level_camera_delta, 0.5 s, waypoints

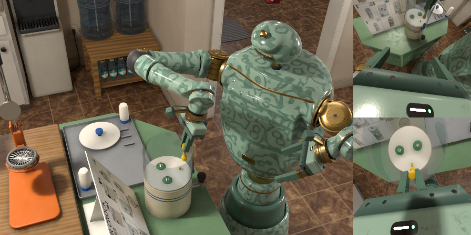R 45 1006 1042, -23 97 -8, -34 0 94, 16. L 332 928 887, -71 66 25, 33 0 94, 110. Base. Camera 1266, 1 65 76, 100 -2 0

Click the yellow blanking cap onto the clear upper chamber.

R488518493499500500484 L500500500 B500500500
